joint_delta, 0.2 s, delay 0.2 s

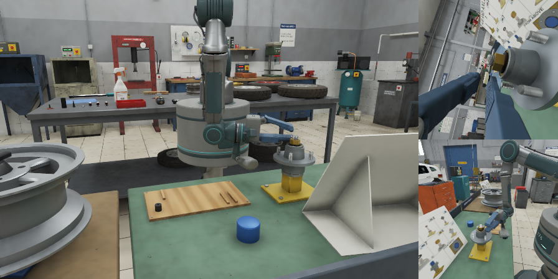R joints 34 61 127 95 88 85, 489 -13 181, 63 78 -4, -7 0 -100, 16. Torso joints 262. Base. Camera 1096 -707 418, -82 51 -27, 53 85 0

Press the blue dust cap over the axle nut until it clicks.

R501468517498495512540
